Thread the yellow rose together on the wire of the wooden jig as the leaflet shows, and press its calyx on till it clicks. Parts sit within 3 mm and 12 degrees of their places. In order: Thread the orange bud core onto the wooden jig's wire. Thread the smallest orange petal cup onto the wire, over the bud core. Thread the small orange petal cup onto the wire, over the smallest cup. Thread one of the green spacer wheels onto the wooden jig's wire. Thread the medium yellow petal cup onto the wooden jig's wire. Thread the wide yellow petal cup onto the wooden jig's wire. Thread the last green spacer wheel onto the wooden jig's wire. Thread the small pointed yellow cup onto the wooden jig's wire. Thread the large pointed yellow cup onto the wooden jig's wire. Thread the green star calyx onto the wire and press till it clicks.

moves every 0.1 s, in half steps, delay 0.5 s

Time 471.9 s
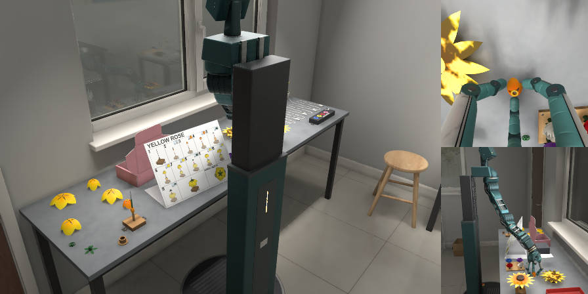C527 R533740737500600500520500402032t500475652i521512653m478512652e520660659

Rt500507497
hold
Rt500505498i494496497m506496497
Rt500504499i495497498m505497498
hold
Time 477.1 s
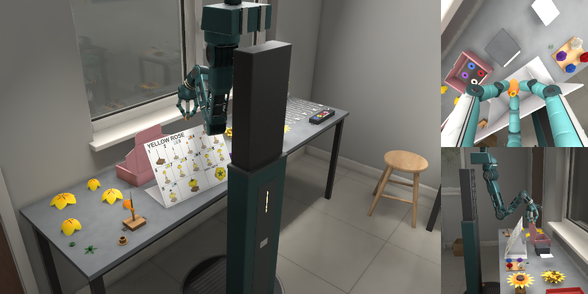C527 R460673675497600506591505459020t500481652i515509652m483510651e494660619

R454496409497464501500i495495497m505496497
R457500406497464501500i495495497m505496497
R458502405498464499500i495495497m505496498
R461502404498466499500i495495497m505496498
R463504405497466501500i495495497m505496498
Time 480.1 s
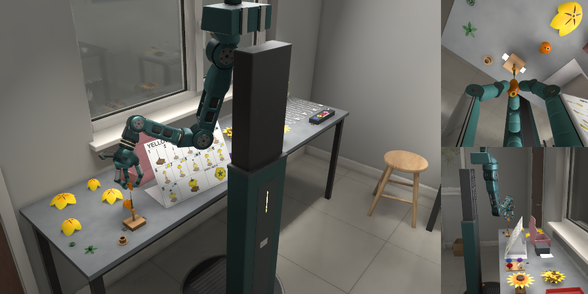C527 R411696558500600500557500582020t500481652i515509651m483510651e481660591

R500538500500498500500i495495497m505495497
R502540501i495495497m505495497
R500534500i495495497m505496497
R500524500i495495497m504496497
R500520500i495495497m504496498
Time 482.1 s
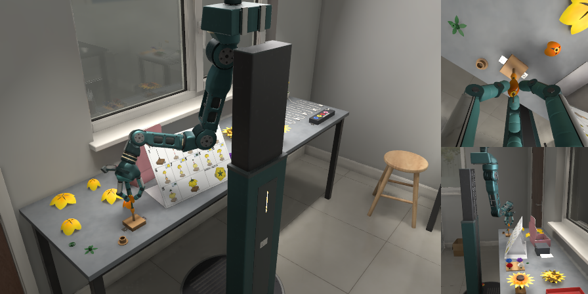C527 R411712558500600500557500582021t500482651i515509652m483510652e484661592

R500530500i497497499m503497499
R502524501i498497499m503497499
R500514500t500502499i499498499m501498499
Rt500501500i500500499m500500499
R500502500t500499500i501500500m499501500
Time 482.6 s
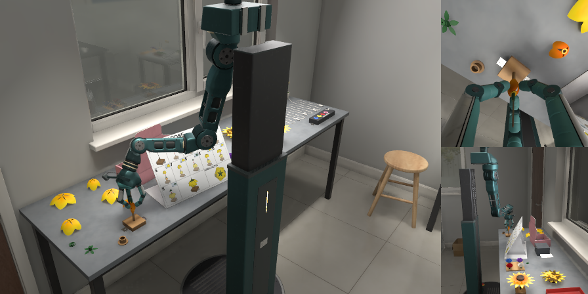C527 R411721558500600500557500582021t500482651i515509651m483510651e484661592

Rt500498500i501501500m498501500
Rt500498500i502501500m498501500
Rt500497500i502501500m497502500
Rt500495500i506503500m496502500
Rt500495501m496502501
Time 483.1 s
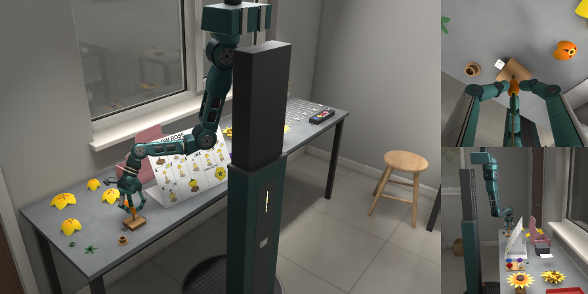C527 R411726558500600500557500582022t500481651i516509652m482510651e484661592

Rt500496501i505503501
hold
hold
Rt500499500
hold
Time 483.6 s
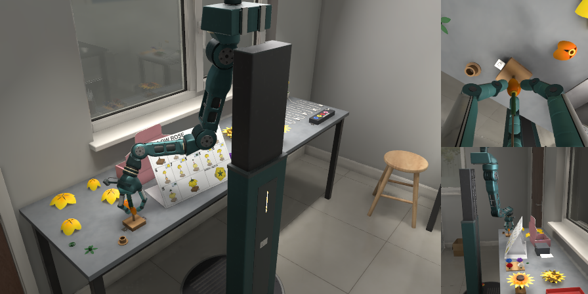C527 R411726558500600500557500582030t500477652i519511652m479512651e484661592

hold
R500488500t500495500i504502500m496503500
R500472500t500491500i507504500m492505500
R500446500i507504500
R500424500t500496500
R500408500i502501500
R499404502
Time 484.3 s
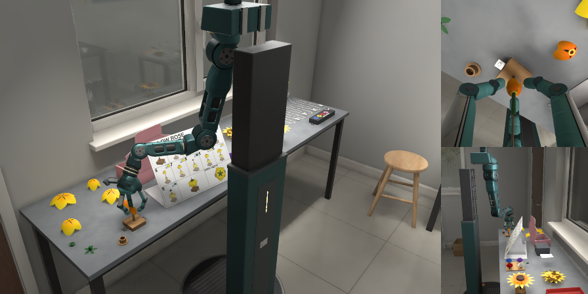C527 R411726558500600500557500582039t500472653i524514652m476514652e484661592

R498416508497502505500
R494436515494506511500
R492462527495510513500
R484484542495514513500
R479510555493520517500
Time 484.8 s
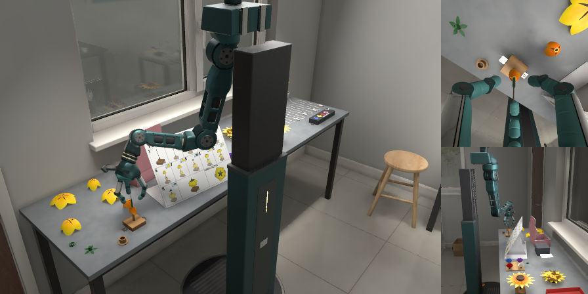C527 R411708558499600500557500582056t500464653i531518653m469518652e484661592

R476530562493528517500
R476546562494534515500
R477554556495538509500
R478562549497538501500
R479566543498538495500
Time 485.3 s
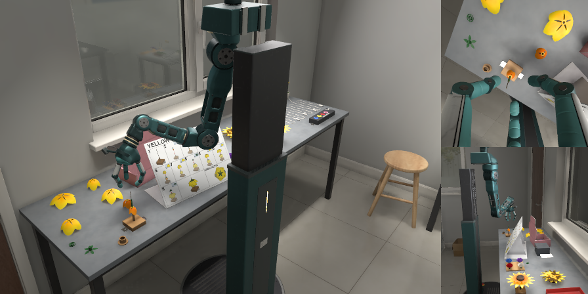C527 R408697565489599496563510577056t500464653i531518653m468518652e486662593

R480570537498536487500
R482574533499532481500
R483572532501526478500
R485566528503518479500
R489550521503510486500
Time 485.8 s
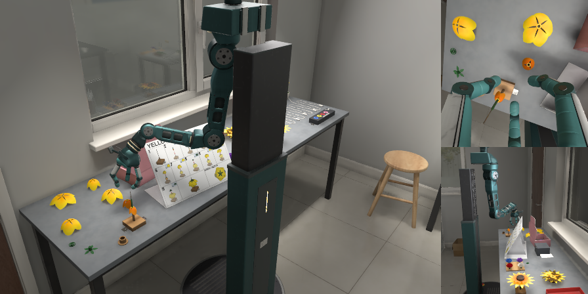C527 R402710579481598496582518554056t500464653i531518653m468518652e493663596

R492532514502504492500
R497516505
R499506502501500498500
hold
hold
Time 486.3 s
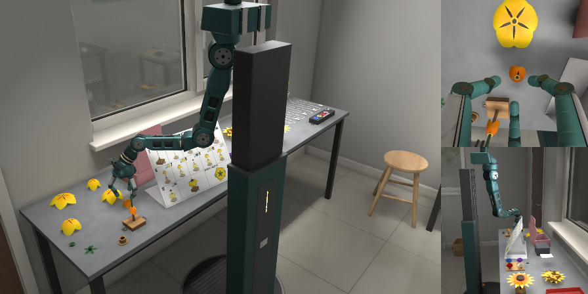C527 R398727587498600499594503533056t500464653i531518653m468518652e483661596

hold
R500510500
R502522501
R502532501
R502538501
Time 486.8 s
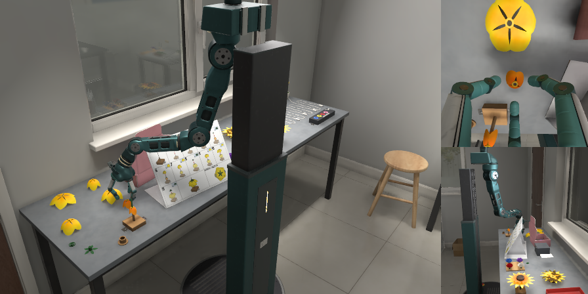C527 R398731589500600500595500532056t500464653i531518653m468518652e479660596

R500534500
R500524500
R500510500
R500504500
hold
Rt500503500i497498500m502499500
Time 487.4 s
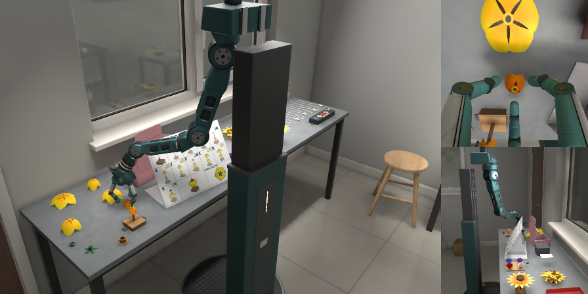C527 R398737589500600500595500532056t500464653i531518653m468518652e477660596

Rt500505500i495497500m504498500
Rt500505500
Rt500505500i495497500m504498500
Rt500505500i495497500m504498500
Rt500505500i495497500m504498500
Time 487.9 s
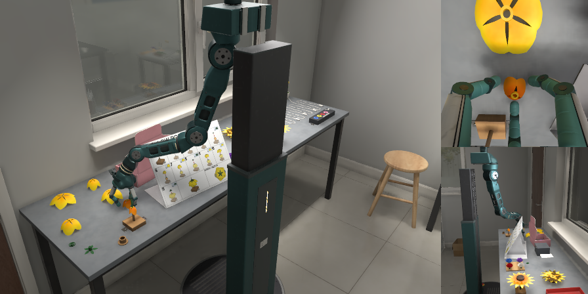C527 R398740589500600500595500532056t500464653i531518653m468518652e476659596

Rt500505500i495497500m504498500
Rt500501500i499500500m501499500
Rt500503499i495497498m504498499
Rt500507497i491495496m508495497
hold
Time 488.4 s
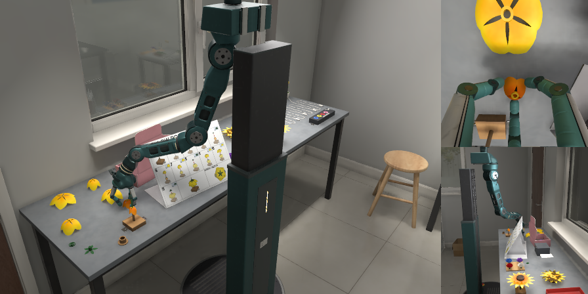C527 R398740589500600500595500532042t500471653i525514653m473515652e476659596

hold
R500490500
R500478500
R502456496499498502500
R504438493499494502500
R506422485500486500500
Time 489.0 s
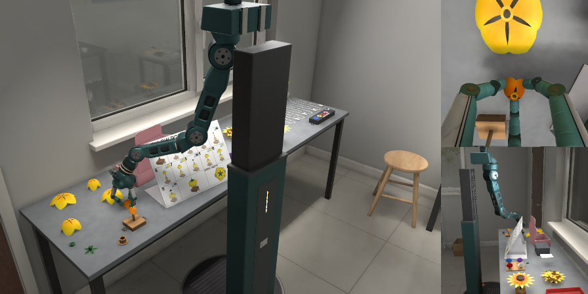C527 R398740589500600500595500532036t500474652i522513652m476514652e476659596

R509412475501478498500
R512414470501470498500
R514422466500466500500
R512428465500464500500m508495497
R514432462500464500500
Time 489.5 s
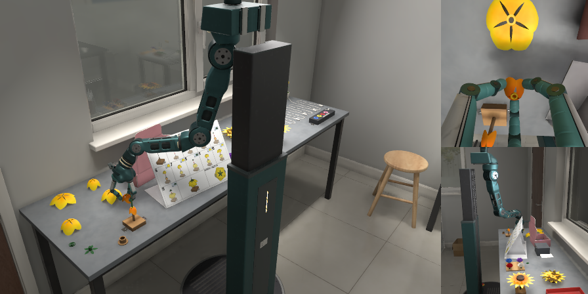C527 R398730588499600500594501535035t500475652i521512652m476514652e480660596

R517436457498466499500
R520442451499466497500
R524452443501468498500
R527462437501472498500
R530476437500480500500t500504499i495498498m505497498
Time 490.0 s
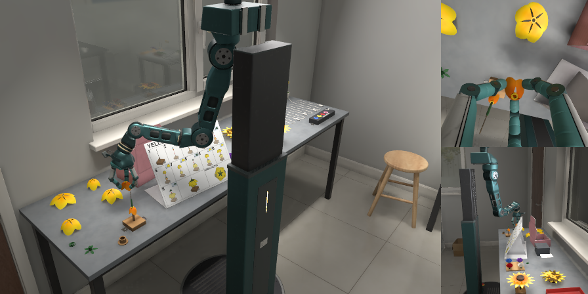C527 R401709580499600500580501560034t500475652i521512652m476514652e481661596

R527488442498486499500t500503499i496498499m504497498
R523500458498492499500i496498499
R513506475
R505506491i496498498m503498498
R502504496
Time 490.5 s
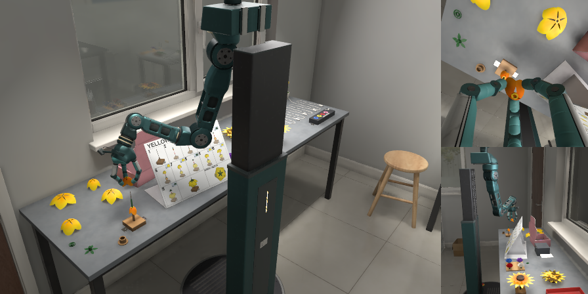C527 R407697566499600501561500579034t500475652i521512652m477513652e479660593

hold
hold
hold
R499508502m504497499
R499518502t500504499m504497499
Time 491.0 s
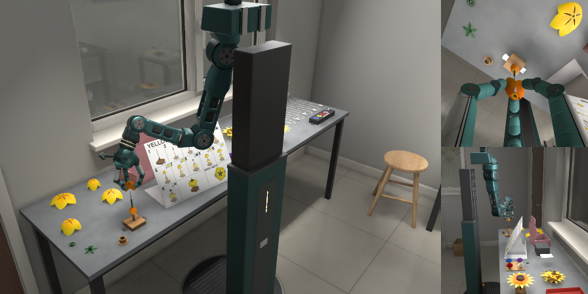C527 R411697558499600500557500582034t500475652i521512652m477513651e481661591

R499532502501498498500m504497499
R500540500m504497499
R500538500t500504498m504496498
R500530500
R500522500
R500518500t500503499m503497499
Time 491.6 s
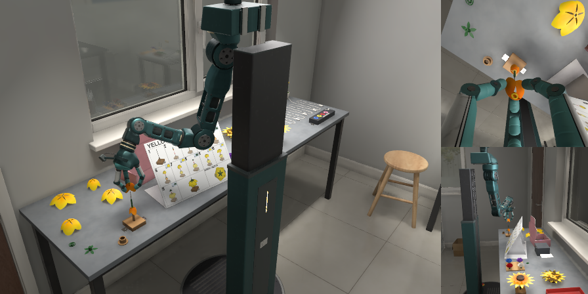C527 R411699558500600500557500582034t500475652i520512652m477513651e482661591

R500516500
R500514500
hold
R500502500i497498499m503497499
Rm503497499
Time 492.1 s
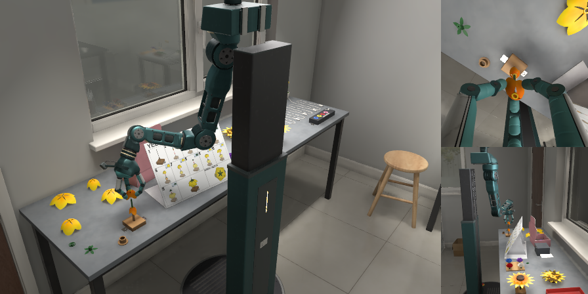C527 R411707558500600500556500583033t500475652i520512652m477513651e483661591

Rm503497499
R500502500m503496499
R500512500m503496499
R500522500m503496499
R500532500m503496498
R500536500m503496498
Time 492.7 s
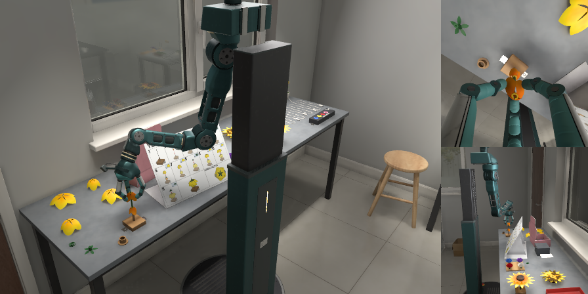C527 R411709558500600500556500583034t500475652i520512652m477513652e483661591

R500536500i497498499m503496498
R500536500m503497499
R500536500m503497499
R499536502499502502500m503496499
R499532502m503496499
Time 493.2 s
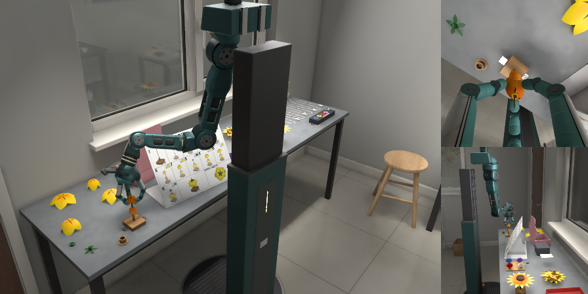C527 R411714558500600500556500583033t500475652i520512652m477513652e483661592

R501524503m503496499
R502512501i498498499m503496499
R500504500i498498499m503496498
Rt500504498i497498499m503496498
Rm503496498
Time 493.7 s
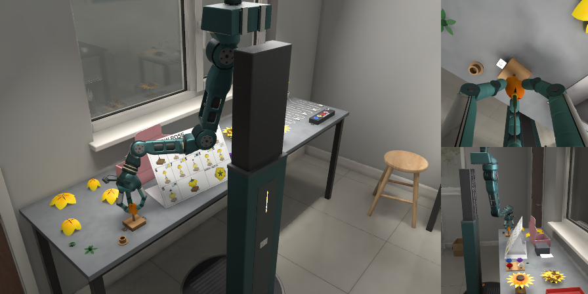C527 R411724558500600500557500582033t500475652i520512652m477513652e484661592

Rt500504499i497498499m502496499
Rt500495502i505502502m495501502
Rt500478506i518510504m478511506
Rt500454503i537521504m468518504
Rt500454499i539523500m459523499
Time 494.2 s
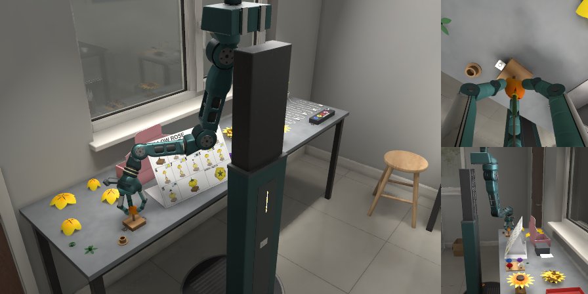C527 R411726558500600500557500582034t500475652i521512652m477513651e484661592

Rt500469496i530517497m469518496
Rt500485496i519511495m481511495
Rt500493498
Rt500496499m497502499
Rt500497499
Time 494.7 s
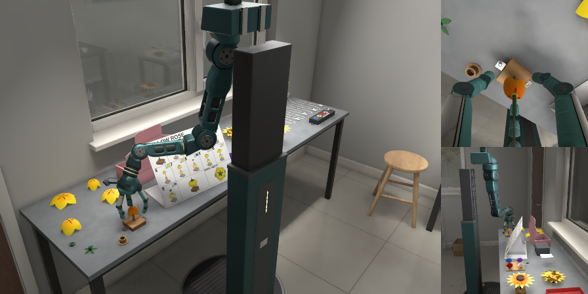C527 R411726558500600500557500582096t500440657i547527658m453527657e484661592

hold
Rt500503500i499499500m501499500
R500492500t500510500i494497500m506497500
R500480500t500513500i490494500m510494500
R500454500t500510500i490494500m510494500
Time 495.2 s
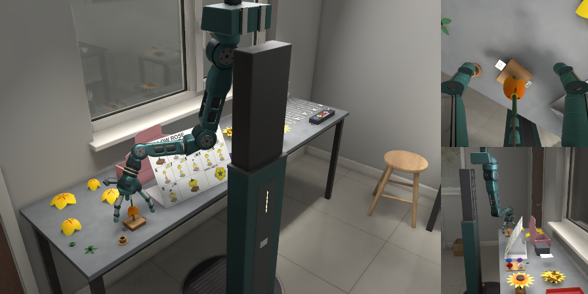C527 R411726558500600500557500582148t500416653i572542653m427542652e484661592

R500430500t500507500i490494500m509495500
R500406500t500505500i490494500m509495500
R499392502t500505500i490494500m509495500
R501386510499500502500t500506500i490494500m509495500
R503388524497502505500t500507500i490494500m509495500
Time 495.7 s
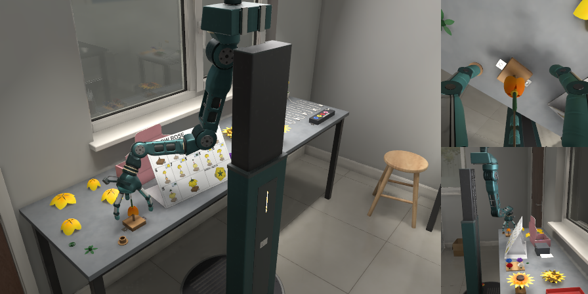C527 R411723558500600500557500582131t500427653i564537653m435537653e484661592

R506396544497504510500t500508500i490494500m510494500
R509408567497508510500t500508500i490494498m510494500
R513422585498512512500t500508500i490494493m510494497
R513434598498516512500t500508500i490494488m510494491
R515448606500518513500t500509500i489494487m510494488
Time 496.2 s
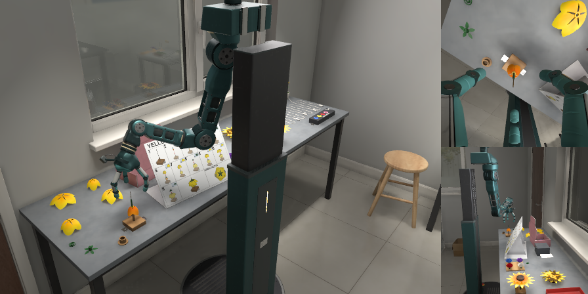C527 R411698559498600499557502582102t500437653i549528653m449529653e483661591

R515458611501520512500t500512494i490494491m510494487
R515466611502522513500t500512490i492495495m510494492
R514470612503524511500t500511487i498499498m508495496
R514476612503526511500t500512490i497498500m503499499
R515480611504528509500t500509494i498499500m502499500
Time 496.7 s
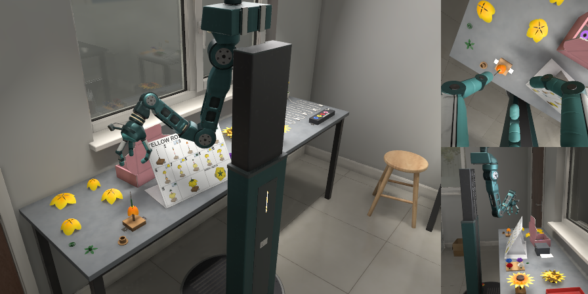C527 R413677579487599497564511576068t500450653i531518643m466520647e484662596

R515484611505530507500t500507497
R515486611505530507500t500501501i498499499m502499499
R514488612506532506500t500501501i489494494m511493494
R515490611504532505500t500495500i501500500m501500500
R516492609505532503500t500502499i503502502
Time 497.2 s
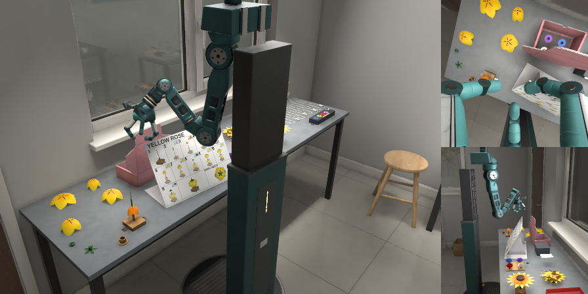C527 R417668607476597502577518561039t500470638i523513637m477513637e488662601

R521496609504532502500t500503499
R523498608502532501500i502501501
R526498607502532501500
R531502606503532499500
R536506606501532498500
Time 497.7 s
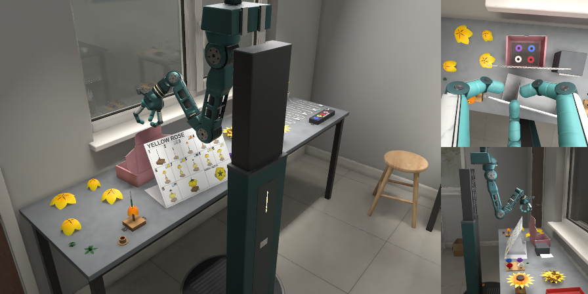C527 R421665635472595512590521539030t500471637i518510635m482510635e489662607

R540510602499532497500
R546514600497532496500
R556522594497532496500
R563528589497530496500
R573536579496530495500
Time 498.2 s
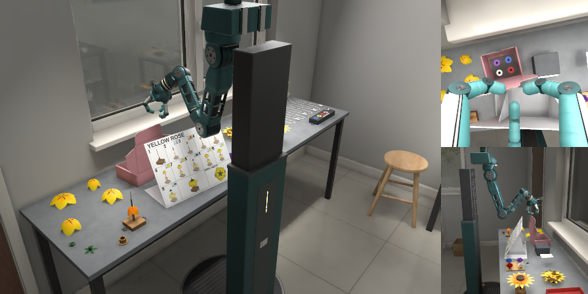C527 R428665663476595520597521513033t500475637i521512637m479512636e487660616

R579540568493530496500
R587548554493528496500
R589554541493526496500
R593560525493526496500
R594564515491524495500
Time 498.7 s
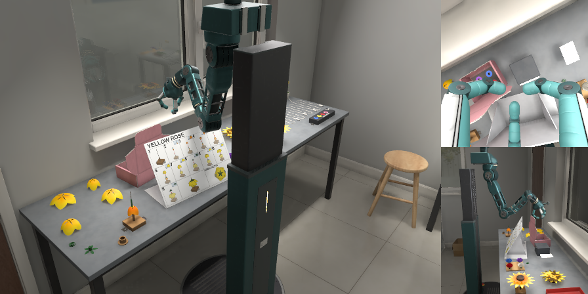C527 R442670688485596522597519485033t500475637i521512637m479512636e489658624

R595568509491524495500
R593570505491522495500
R591574504491520495500
R587578504489518494500
R581584505490516497500
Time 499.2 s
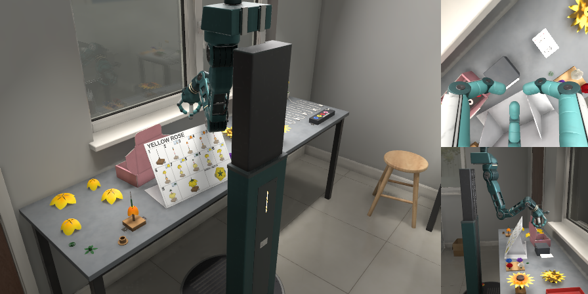C527 R465684699493598518591514461033t500475637i521512637m479512636e496659625

R577590505490514497500
R569596503490512497500
R560600503492510498500
R542598502494506499500
R529590502494504499500
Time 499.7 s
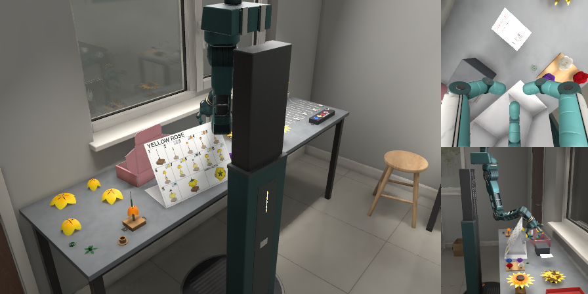C527 R488703700499600509583506445033t500475637i521512637m479512636e502660620

R515568501
R507544499
R501524498
R498510499
R499502502500500500500
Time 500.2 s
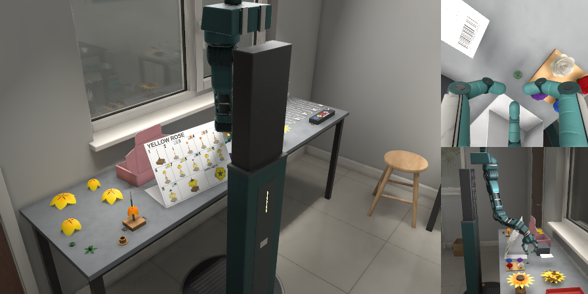C527 R503728701500600502578501437033t500475637i521512637m479512636e506659624

hold
R500500500
hold
hold
R501508498
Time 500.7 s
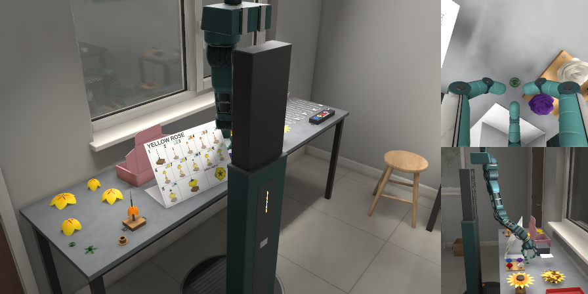C527 R504736701500600500578500437033t500475637i521512637m479512636e507658628

R501520498500502500500
R501534498
R501544498
R501544498
R500532500
R500516500
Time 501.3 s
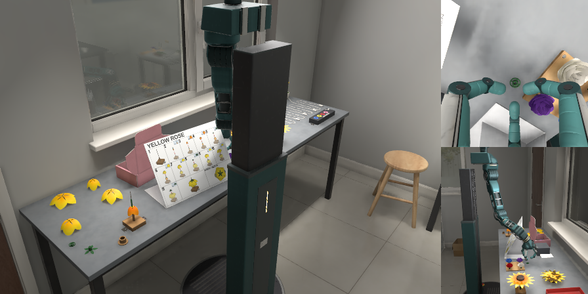C527 R504737701500600500578500437033t500475637i521512637m479512636e507658628

hold
hold
Rt500501500i499499500m501500500
Rt500505500i496498500m504498500
hold
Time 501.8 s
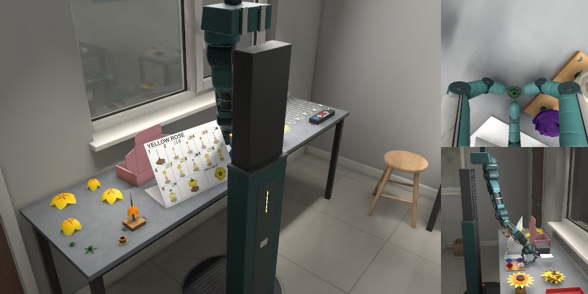C527 R505746700500600500577500436033t500475637i521512637m479512636e508655633

Rt500504500i496498500m504498500
Rt500503500i496498500m504498500
Rt500503500i496498500m504498500
Rt500504500i496498500m504498500
Rt500499499i499500499m501500499
Rt500501498i497498497m503498497
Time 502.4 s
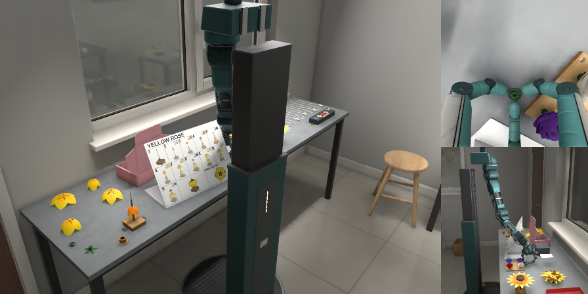C527 R505747700500600500577500436026t500479636i518511636m482511636e508655633

Rt500502498i496498497m504497497
hold
hold
R500492500
R500476500
